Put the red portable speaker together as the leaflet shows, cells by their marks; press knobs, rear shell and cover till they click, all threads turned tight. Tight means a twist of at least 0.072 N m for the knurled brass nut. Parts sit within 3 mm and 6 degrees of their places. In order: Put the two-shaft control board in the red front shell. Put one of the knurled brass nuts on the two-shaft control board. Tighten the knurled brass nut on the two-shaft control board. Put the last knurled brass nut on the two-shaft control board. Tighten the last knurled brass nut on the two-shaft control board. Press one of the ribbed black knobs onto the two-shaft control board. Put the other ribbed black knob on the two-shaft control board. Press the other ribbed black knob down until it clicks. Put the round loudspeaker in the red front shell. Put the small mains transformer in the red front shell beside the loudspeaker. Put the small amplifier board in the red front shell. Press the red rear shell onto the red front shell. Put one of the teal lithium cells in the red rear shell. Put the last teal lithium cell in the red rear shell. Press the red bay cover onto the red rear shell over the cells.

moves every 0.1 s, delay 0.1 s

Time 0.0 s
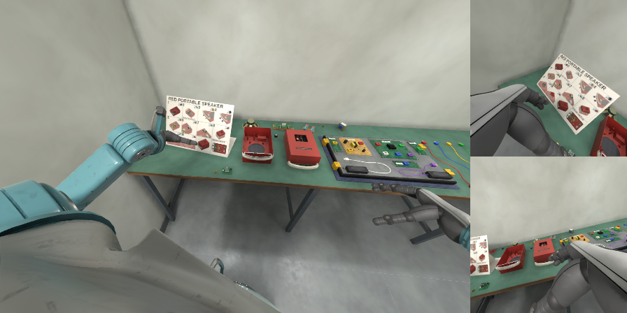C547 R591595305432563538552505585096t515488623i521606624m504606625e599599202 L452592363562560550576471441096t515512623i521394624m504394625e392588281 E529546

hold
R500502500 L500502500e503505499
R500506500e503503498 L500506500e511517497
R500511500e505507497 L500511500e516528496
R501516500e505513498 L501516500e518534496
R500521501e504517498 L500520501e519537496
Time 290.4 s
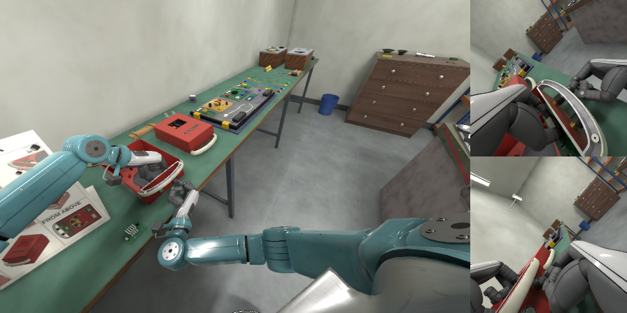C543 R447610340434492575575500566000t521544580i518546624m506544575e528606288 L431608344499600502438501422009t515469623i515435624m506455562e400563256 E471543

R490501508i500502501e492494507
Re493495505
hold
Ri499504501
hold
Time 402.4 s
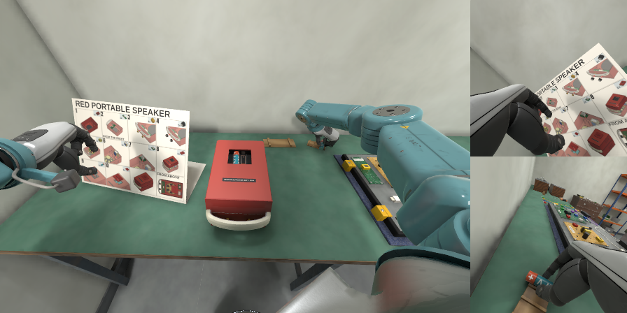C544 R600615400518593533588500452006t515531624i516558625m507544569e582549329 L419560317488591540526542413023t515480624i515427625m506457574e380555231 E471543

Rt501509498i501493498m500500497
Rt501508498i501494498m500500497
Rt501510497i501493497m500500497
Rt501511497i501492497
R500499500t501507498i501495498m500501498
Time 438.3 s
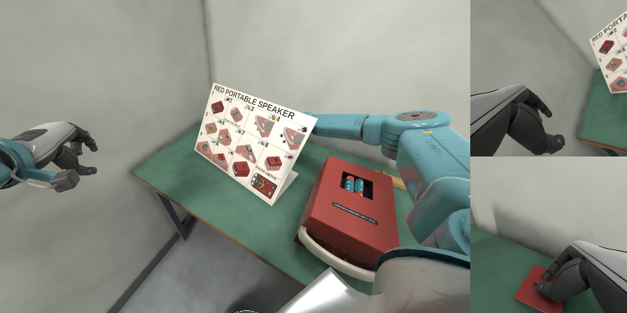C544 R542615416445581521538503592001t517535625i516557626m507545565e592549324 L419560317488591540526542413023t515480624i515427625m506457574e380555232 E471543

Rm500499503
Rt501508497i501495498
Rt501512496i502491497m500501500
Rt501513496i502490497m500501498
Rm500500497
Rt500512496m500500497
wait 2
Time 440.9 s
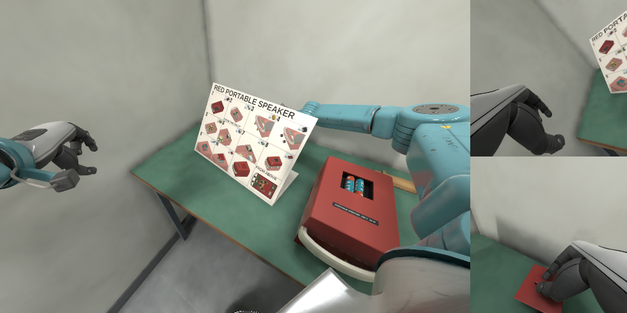C544 R543604415445581520538503592001t517535625i516558625m507544567e596544322 L419560317488591540526542413023t515480624i515427625m506457574e380555231 E471543

R500455484
R500452482t501507498
R500452481t501508498i501493498
R500455482t501509498i501492498m500500499
R500460484t501510497i501491497m500500498
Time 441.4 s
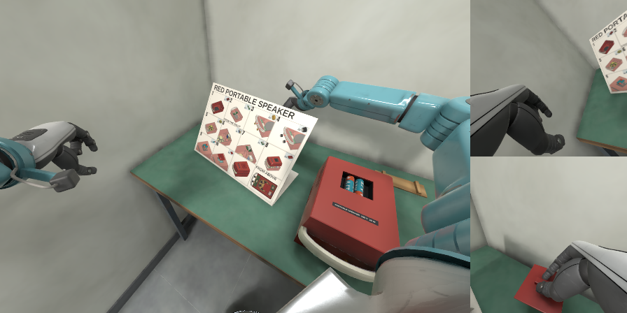C544 R543580407445581520538503592001t517535625i516558626m507544567e604539315 L419560317488591540526542413023t515480624i515427625m506457574e380555231 E471543

R500471489t501510497i502490497m500500497
R500482493t501509497i502491497
R500492497t501506498i501494498
Rt500505498i500495498m500500501
Rm500500502
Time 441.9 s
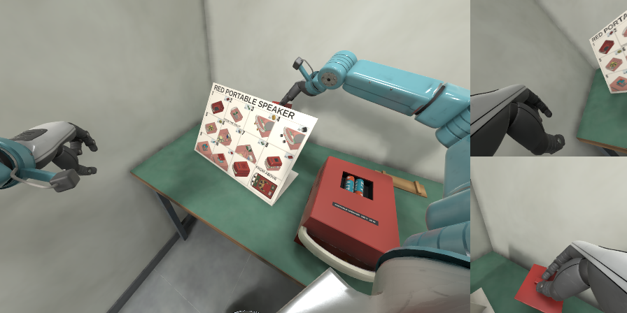C544 R543566401445581520538503592000t517536625i516558626m507544564e607537313 L419560317488591540526542413023t515480624i515427625m506457574e380555231 E471543

hold
Rm500500502
hold
hold
R500500501
hold
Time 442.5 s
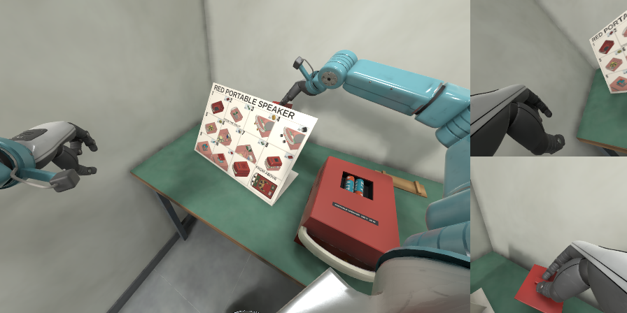C544 R543566401445581520538503592001t516535624i516558625m507544566e607536313 L419560317488591540526542413023t515480624i515427625m506457574e380555231 E471543

hold
hold
B498500499
B490500496
B480500491
B469500487
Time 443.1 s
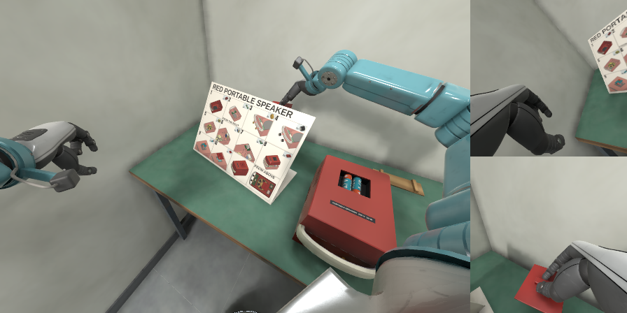C544 R543567401445581520538503592001t516535624i516558625m507544566e607536313 L419560317488591540526542413023t515480624i515427625m506457574e380555231 E471543

B459499483
B451499479
R501500499 B445500476
B439500474
B436500473
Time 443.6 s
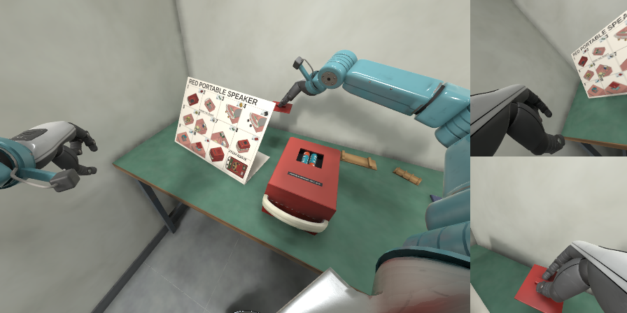C544 R543567401445581520538503592001t516535624i516558625m507544566e604536316 L419560317488591540526542413023t515480624i515427625m506457574e378555233 E471543

B434501472
B434501471
B435500472
B439500474
B444500476
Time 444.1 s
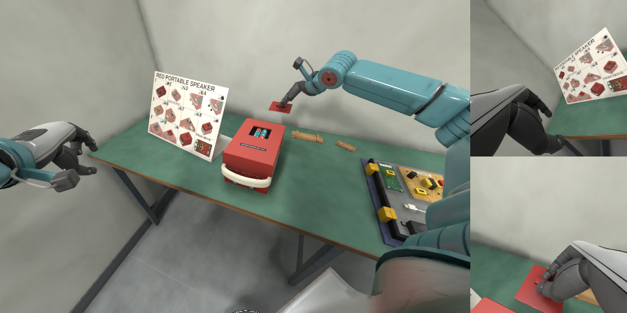C544 R543567401445581520538503592001t516535624i516558625m507544566e604537317 L419559317488591540526542413023t515480624i515427625m506457574e378555233 E471543

B450500478
B458500482
B467500486
B477500490
B488499495
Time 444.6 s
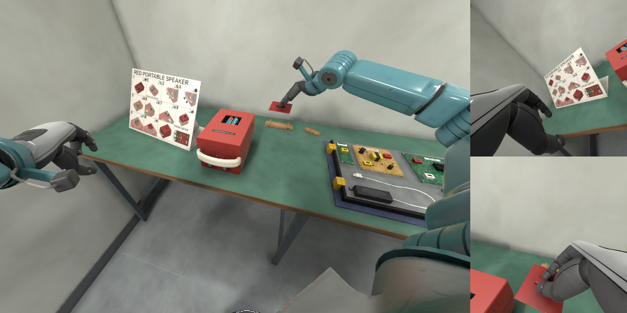C544 R543566402445581520538503592001t516535624i516558625m507544566e606537315 L419559317488591541526542413023t515480624i515427625m506457574e379555232 E471543

hold
R499501502500500500500
hold
hold
hold
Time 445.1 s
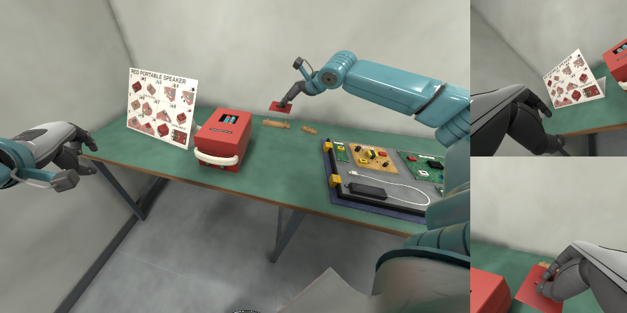C544 R543567402445581520538503592001t516535624i516558625m507544566e607537313 L419560317488591540526542413023t515480624i515427625m506457574e380555231 E471543

hold
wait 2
R494500500
R485500499500499500500
R471501498499498500500
R460502498498498501500
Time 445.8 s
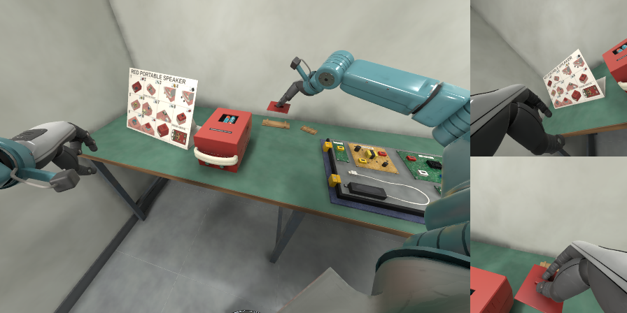C544 R540567401445581520538503593001t516535624i516558625m507544566e606536314 L419560317488591540526542413023t515480624i515427625m506457574e380555231 E471543

R452502498498497501500
R448502497499496500500
R446501497499497500500e467494522
R448502497498497501500e466493520
R457504498499497501500
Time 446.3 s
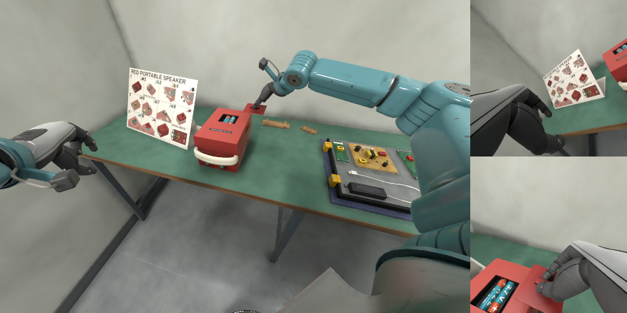C544 R515568400443581514532506594001t516535624i516558625m507544566e592535324 L419559317488591540526542413023t515480624i515427625m506457574e380555231 E471543

R468506498499498501500
R482506499
R492505500
hold
hold
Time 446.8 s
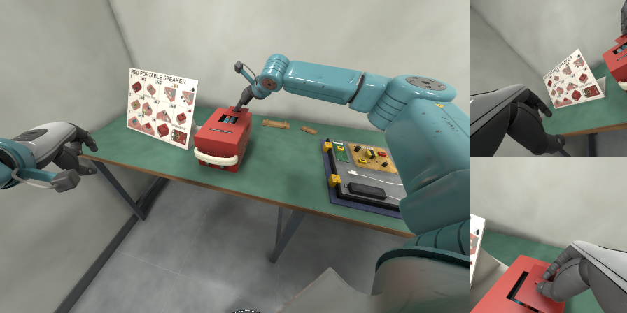C544 R500570399442581511530508595001t516535624i516558625m507544566e582535329 L419560317488591540526542413023t515480624i515427625m506457574e380555231 E471543

R501500500
hold
R500500500
R496502501
R492505502499499501500
R487507504498499502500
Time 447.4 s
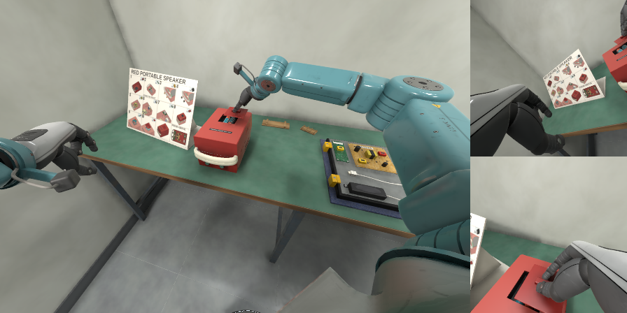C544 R499571399442580511530508595001t516535624i516558625m507544566e582535330 L419560317488591540526542413023t515480624i515427625m506457574e380555231 E471543

R485508505498500502500
R486509505499500502500
R488508504499500502500
R493507503
R497507501
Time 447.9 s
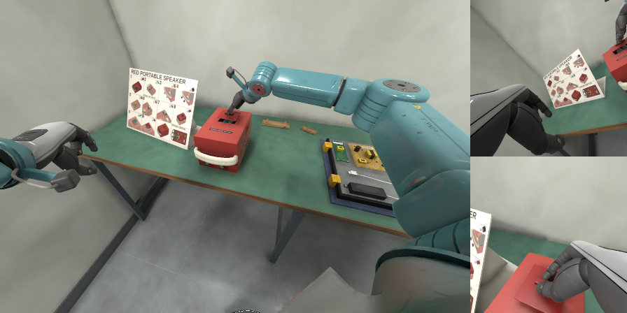C544 R492575401439579508529512595001t516535624i516558625m507544566e576537332 L419560317488591540526542413023t515480624i515427625m506457574e380555231 E471543

R500506500
R501504500
R501503500
R501503500
R501502501
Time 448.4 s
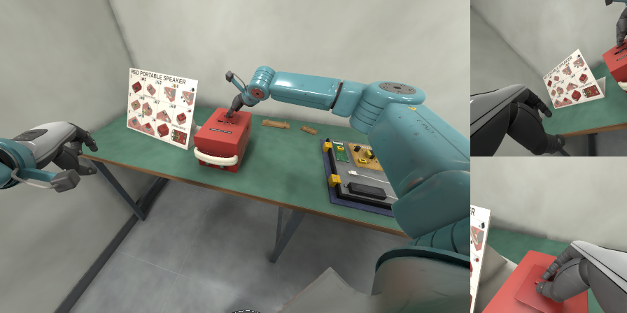C544 R492578401439579509529512595001t516535624i516558625m507544566e575538332 L419560317488591540526542413023t515480624i515427625m506457574e380555231 E471543

R502501501
R502501501
R502501501
R502501501501500499500
R501501500501500498500
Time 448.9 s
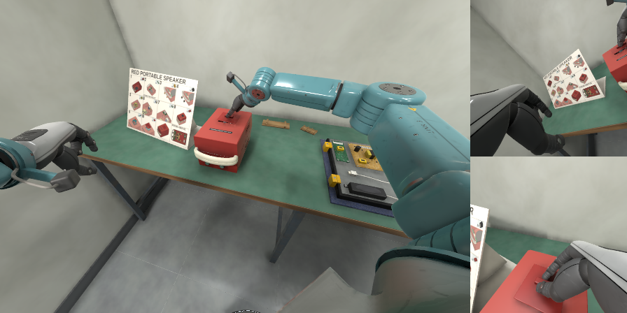C544 R493578402439579509529512595001t517535624i516558625m507544566e575538332 L419560317488591540526542413023t515480624i515427625m506457574e380555231 E471543

R500501499501500497500
R500501499501500497500t501507498i501494498
R500501500t500506499i500495499
R499501500501500499500t500507498i501494498
Rt500505499i501495499
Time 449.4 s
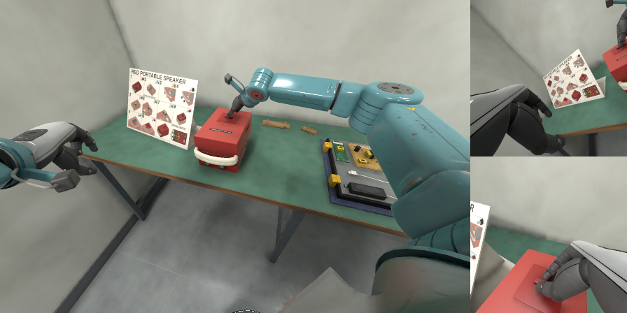C544 R493579402442581510529509595001t517535625i516557625m507544566e575538332 L419560317488591540526542413023t515480624i515427625m506457574e380555231 E471543

R499501499
hold
Rt500506498i501494498
Rt500507498i501493498
Rt500508498i501492497m500500499
Rt499509497i501490496m500500498
R499503500t500510497i502489496m500500497
R499505500t500511496
R499508500t500511497m500501498
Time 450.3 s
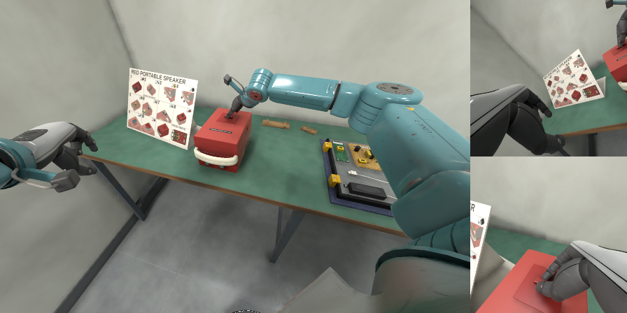C544 R492579402442581511529508595000t517536625i516557625m507544564e574538332 L419560317488591540526542413023t515480624i515427625m506457574e380555231 E471543

R498510500
R498512501
R497513500499500499500
R497513500t498512496
hold
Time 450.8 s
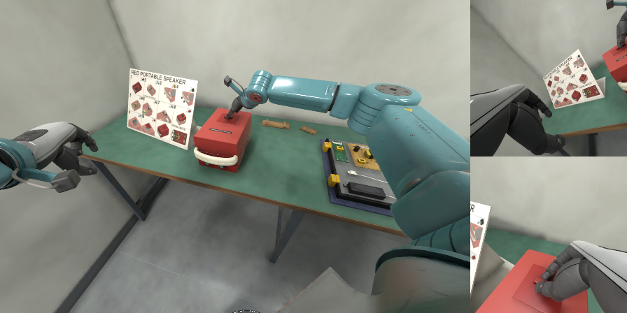C543 R492580402442580512529507595001t518535625i517556625m507545563e574539333 L419560317488591541526542413023t515480624i515427625m506457574e380555232 E471543

hold
R497514500
R497515500e497500501
hold
R497516500
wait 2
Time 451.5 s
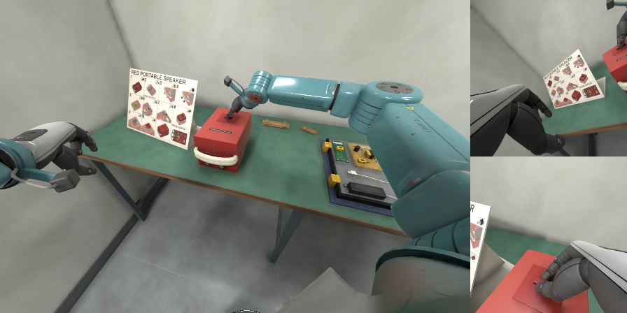C543 R492580403441580512529507595002t518534625i517556625m507545563e574538333 L419559317488591541526542413023t515480624i515427625m506457574e380555232 E471543

R496516499
R496517499
R496518500
R496519500
hold
hold
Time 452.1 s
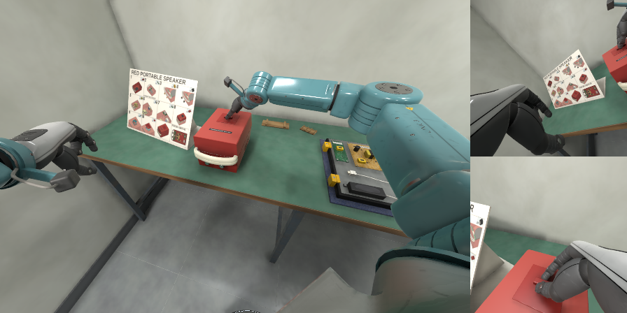C543 R492580403441580513529507595002t518534625i517555625m507545563e574538333 L419559317488591541526542413023t515480624i515427625m506457574e380555232 E471543

R496515499t499507498i500496499
R497511499t500501500i500500501
R497508499t500499500i500501500
R498504499t500498500i500502500
R498501498t500498500i500503500
R499497498t500497500i500504500
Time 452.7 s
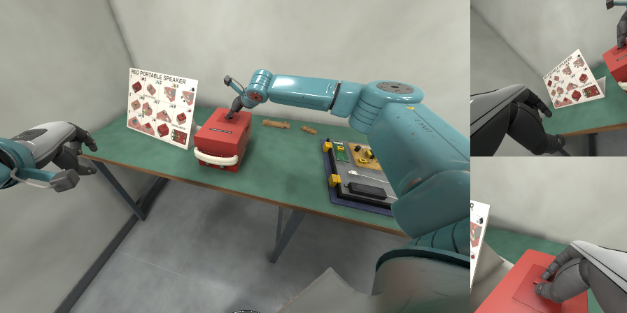C544 R492579402442581511529508595004t518532625i517556624m507545563e574538332 L419559317488591540526542413023t515480624i515427625m506457574e380555231 E471543

R499496499t499492500i499511501m500499504
R500494500t498488500i498518500m499499506
R504488499t498487499i498517500
R508482498i499510500m499500506
R512476496500499499500t499496499m500500505
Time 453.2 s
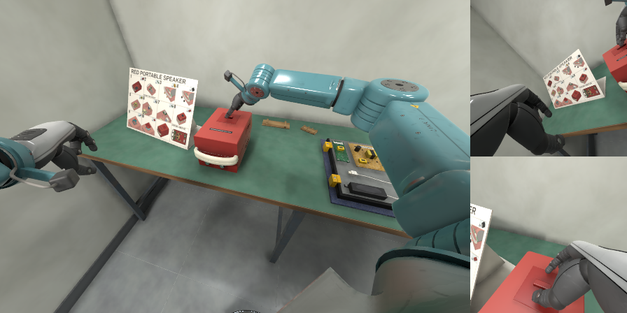C544 R493575401442581511529508595026t516519625i515576625m506544569e575537332 L419559317488591540526542413023t515480624i515427625m506457574e380555231 E471543

R514473494501498498500m500499505
R509477488502495496500i500499500
R502485482503492494500
R493494476504490492500e505492497
R486500473505488490500e500492499
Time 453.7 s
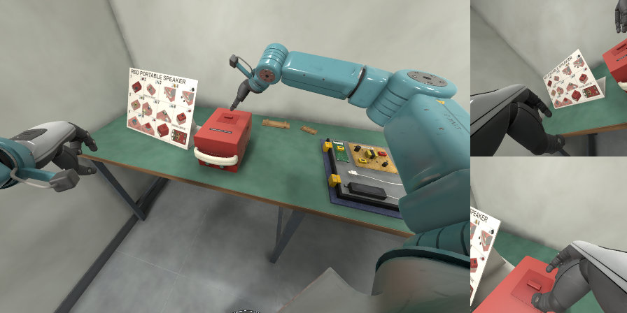C544 R497565393448585509519502598028t515517624i515577625m506543574e581532329 L419560317488591540526542413023t515480624i515427625m506457574e380555231 E471543

R483503471506486490500
R483504471507486490500
R484503471507486490500
R484504470508486491500
R483504470508486492500
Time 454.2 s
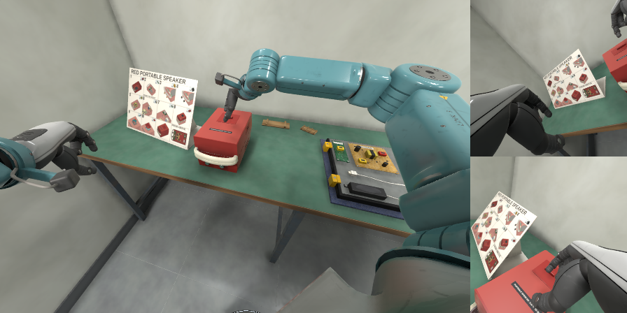C544 R489566379462592509496489599028t515517624i515577625m506543574e580530330 L419560317488591540526542413023t515480624i515427625m506457574e380555231 E471543

R484504471508486492500
R484503471509486493500e494494501
R484504470510486493500
R484504469510487494500
R485505470510487494500
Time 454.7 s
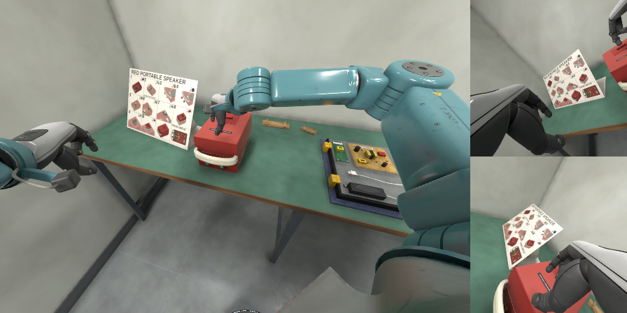C544 R481569363471594517468474591028t515517624i515577625m506543574e577529331 L419560317488591540526542413023t515480624i515427625m506457574e380555232 E471543

R484504470511486495500
R485504470511486496500
R486504472510487497500
R488503476509489497500e492499503
R491502483506492498500e493498502
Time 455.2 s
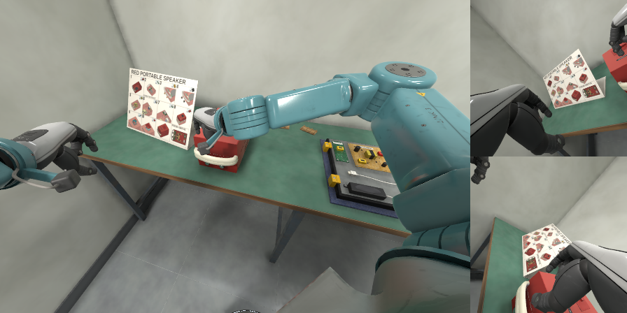C544 R474570348473592529445461574028t515517624i515577625m506543574e573530332 L419560317488591540526542413023t515480624i515427625m506457574e380555231 E471543

R494501490504495499500e495498501
R498501495
hold
hold
hold
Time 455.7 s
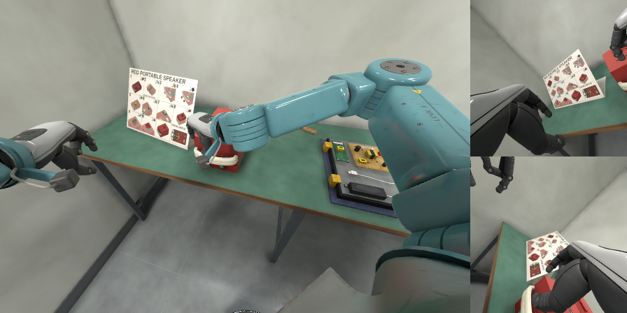C544 R472570344472591532440458568028t515517624i515577625m506543574e570529333 L419559317488591540526542413023t515480624i515427625m506457574e380555231 E471543

hold
hold
hold
hold
hold
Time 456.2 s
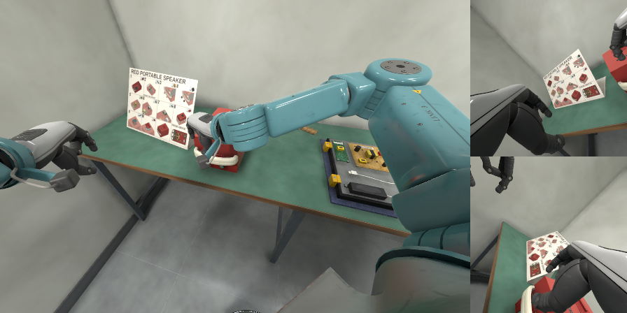C544 R472570344472591532440458568028t515517624i515577625m506543574e570529333 L419560317488591540526542413023t515480624i515427625m506457574e380555231 E471543

hold
hold
hold
hold
hold
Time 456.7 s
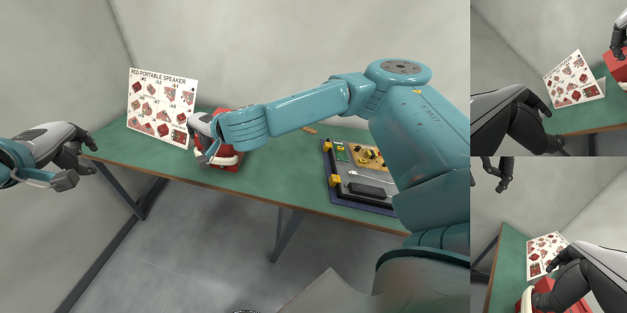C544 R472570344472591532440458568028t515517624i515577625m506543574e570529333 L419560317488591540526542413023t515480624i515427625m506457574e380555231 E471543

done
